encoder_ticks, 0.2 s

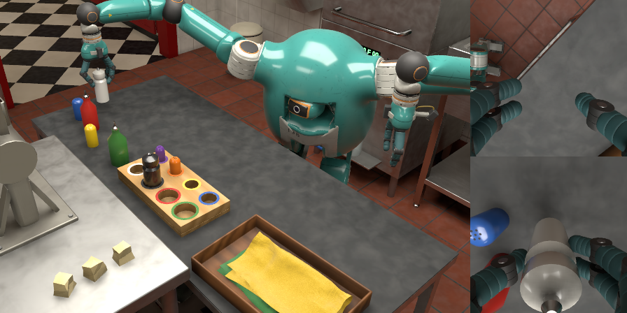R joints 109 138 -87 77 -72 95 -5, 223 -719 121, 1 1 -100, -86 50 0, 36, tips 0 -26 145, 12 26 147, -12 27 147. L joints 134 90 -76 112 -64 102 65, 437 268 185, 1 0 -100, 98 17 1, 49, tips 0 34 145, 12 -33 146, -12 -33 146. Torso joints 360. Base. Camera 1552 228 902, -78 -26 -57, -33 95 0
3290,3619,1053,2929,1230,3129,1991,36,0,-26,145,12,26,147,-12,27,147,3577,3068,1179,3328,1322,3210,2793,49,0,34,145,12,-33,146,-12,-33,146,360,0,0,2048

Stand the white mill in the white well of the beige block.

3290,3626,1122,2963,1223,3186,2038,21,0,-9,139,12,12,143,-12,12,143,3576,3069,1178,3328,1322,3209,2792,49,0,33,145,12,-32,146,-12,-33,146,361,0,0,2048
